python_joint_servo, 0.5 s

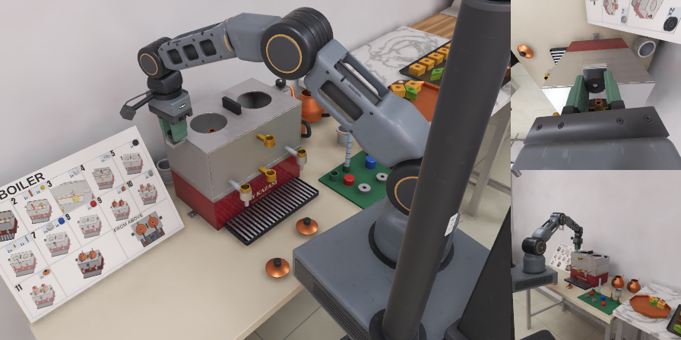R joints -25 47 66 0 68 -81, 584 240 1016, 0 0 -100, 97 26 0, 27. Torso joints 544. Base. Camera -268 540 1604, 66 -40 -63, -55 -83 -5
arm.servo_j([-0.428, 0.812, 1.144, 0.003, 1.190, -1.407])
arm.gripper.move(0.027)
torso.move(0.544)
base.move(0.000, 0.000, 0.000)

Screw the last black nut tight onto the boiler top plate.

arm.servo_j([-0.433, 0.794, 1.179, -0.003, 1.175, -0.346])
arm.gripper.move(0.000)
base.move(0.000, 0.000, -0.001)
